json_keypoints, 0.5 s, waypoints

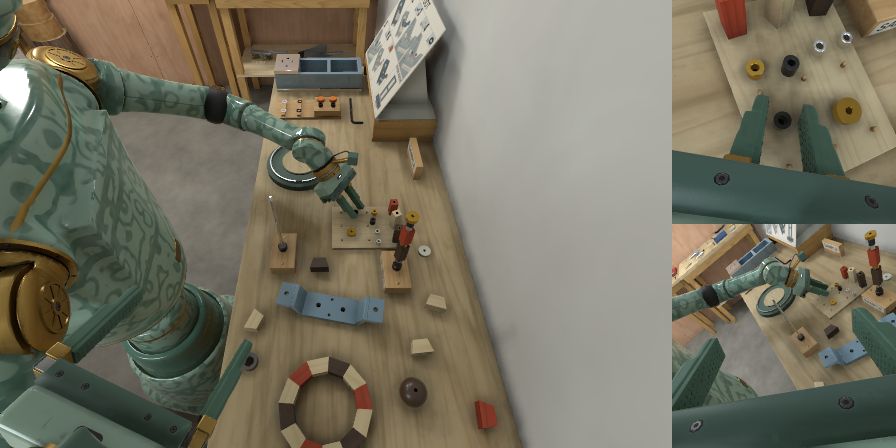R 261 -328 391, 54 77 -33, 73 -63 -28, 110. L 592 17 35, 42 -52 -74, -77 -64 0, 27. Base. Camera 367 -473 705, 19 56 -81, 95 -32 0
{"right": {"points": [196.7, -421.1, 431.3, 213.8, -287.5, 409.3, 308.6, -368.8, 373.3]}, "left": {"points": [540.8, 78.9, 123.9, 573.7, 2.0, 34.7, 609.8, 32.1, 34.5]}, "base": [0.0, 0.0, 0.000]}

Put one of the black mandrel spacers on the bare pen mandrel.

{"right": {"points": [196.6, -420.9, 431.4, 213.6, -287.3, 409.4, 308.5, -368.6, 373.4]}, "left": {"points": [540.2, 78.6, 119.7, 575.3, 3.3, 30.6, 607.6, 30.3, 30.4]}, "base": [-0.1, 0.2, 0.000]}
